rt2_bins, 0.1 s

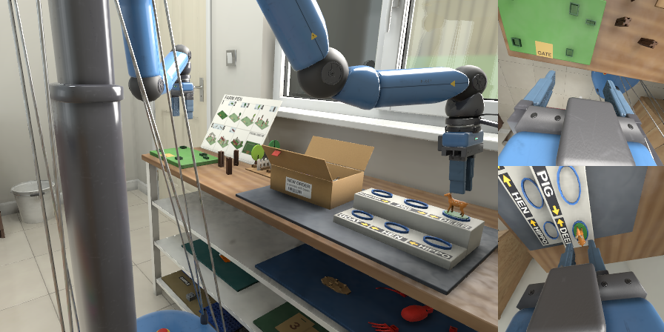R 513 -501 142, 0 -13 -99, 100 -2 0, 28. L 346 450 210, 0 0 -100, 0 -100 0, 94. Base. Camera -309 -744 372, 62 74 -26, 77 -64 3

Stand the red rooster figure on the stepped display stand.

0 126 142 133 127 129 108 180 128 128 128 128 128 128 0 128 128 128
